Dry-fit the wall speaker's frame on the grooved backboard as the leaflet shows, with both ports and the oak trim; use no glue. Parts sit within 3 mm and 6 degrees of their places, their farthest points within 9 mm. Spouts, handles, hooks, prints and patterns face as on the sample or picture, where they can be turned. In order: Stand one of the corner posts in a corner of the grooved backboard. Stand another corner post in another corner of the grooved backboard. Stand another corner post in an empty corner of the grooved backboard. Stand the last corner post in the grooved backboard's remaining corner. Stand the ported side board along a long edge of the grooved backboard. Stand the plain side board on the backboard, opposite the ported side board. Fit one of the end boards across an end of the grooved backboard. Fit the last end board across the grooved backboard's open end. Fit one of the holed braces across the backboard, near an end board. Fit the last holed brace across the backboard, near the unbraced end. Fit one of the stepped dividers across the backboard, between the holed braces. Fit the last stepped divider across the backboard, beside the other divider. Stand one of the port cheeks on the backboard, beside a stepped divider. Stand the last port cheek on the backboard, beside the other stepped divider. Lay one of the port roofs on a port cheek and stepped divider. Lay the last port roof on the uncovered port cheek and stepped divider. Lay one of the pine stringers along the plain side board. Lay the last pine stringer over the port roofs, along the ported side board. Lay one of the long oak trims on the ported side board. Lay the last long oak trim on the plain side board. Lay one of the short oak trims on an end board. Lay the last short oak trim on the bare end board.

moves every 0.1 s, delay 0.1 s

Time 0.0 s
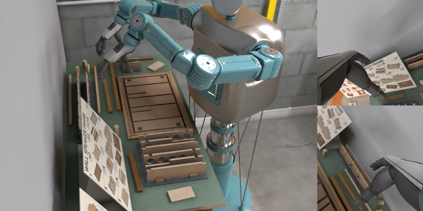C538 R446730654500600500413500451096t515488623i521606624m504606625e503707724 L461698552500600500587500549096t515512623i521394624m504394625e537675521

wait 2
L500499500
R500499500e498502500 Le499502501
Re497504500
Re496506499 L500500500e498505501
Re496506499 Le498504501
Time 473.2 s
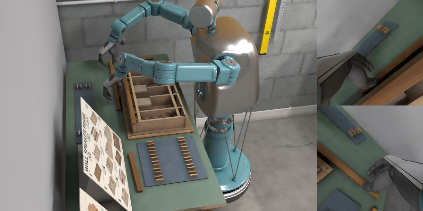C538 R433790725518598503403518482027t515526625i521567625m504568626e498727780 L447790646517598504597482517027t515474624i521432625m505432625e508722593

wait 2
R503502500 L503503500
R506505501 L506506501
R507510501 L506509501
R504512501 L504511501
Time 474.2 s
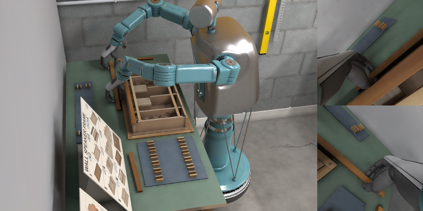C538 R435796725518598503403518482027t515526625i521567625m504568626e498729781 L449796646517598504597482517027t514475624i521432625m505432625e508724593

R493502499499501505500i500501500e500499500 L493502499499500504500
R495502499499500508500e504501505 L496503499498500509500t501498501
R497502500498500510500 L497502499498500511500
R496502500498500511500 L496502499498500511500
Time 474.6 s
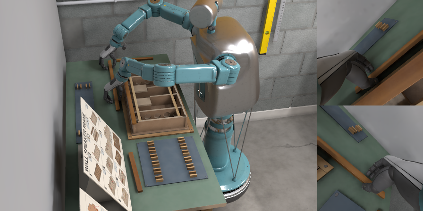C538 R432796725510599502402510482027t515525625i521567625m504567625e499729782 L446797646510600502598490517027t515475624i521434625m505432625e508724593

R494503499499500508500 L494502499498500508500
R492502498499500504500 L492502499499500504500t500500499
L493502499
R497502500t500502500 L497502499
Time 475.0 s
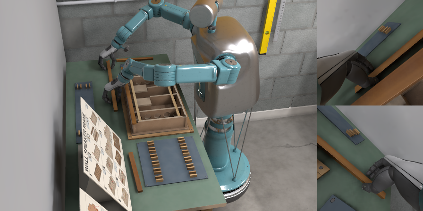C538 R429797724500600500402500482028t515524625i521568625m504567625e500730782 L444797646500600500598500517028t515475625i521432625m505432625e508725593

R499502500
Rt500505499i500498500m500497500 Lt500497500i500502500m500502500
Rt500508499i500496500m500495500 Lt500492500i500504500m500505500
Rt500507500i500495500m500495500 Lt500494500
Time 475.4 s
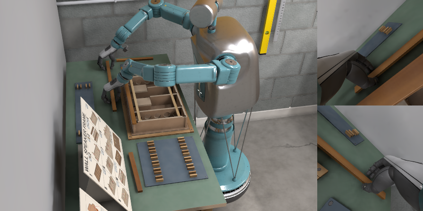C538 R429797724500600500402500482024t515527624i521566625m504565625e500730782 L443797645500600500598500517023t515472624i521434625m505434625e508725593

Ri500495500m500495500 Li500504500m500505500
Rt500505500i500495500m500496500 Lt500496500i500504500m500505500
Rt501507498i500497499m500498499 Lt500496500i500504500
Rt502520493i499490496m500494497 Lt500494498i500503499m500501499
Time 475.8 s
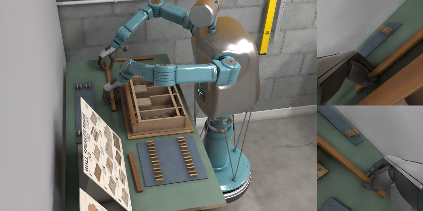C538 R429797724500600500402500482016t515530625i521561625m504561626e500730782 L443797645500600500598500517016t515470625i521438625m505439626e508725593

Rt504530487i499483493m500491495 Lt502480493i499510496m500505497
Ri499483493m500490496 Lt503470487i499517493m500509496
Rt503529487i499481492m500489495 Lt503470486i499518492m500510495
Rt503530487 Lt504469486i499520492m500511495
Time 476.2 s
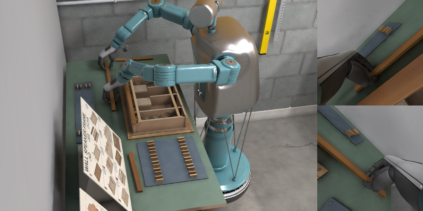C538 R429797724500600500402500482013t515533624i521561625m504561625e500730782 L443797645500600500598500517013t515467624i521439625m504439625e508725593

Rt503529488 Li499520491
Rt503528489i499482493
Rt503526489i499483493 Lt504471487i501519492
R500497501t503525490i500484494m501490496 L500497499t504473488i502518493m501510496
R499488500t503524491i500485494m501491496 L500488500t503473489i501517493
R499473500t503523491 L500473501t502474489e503483499
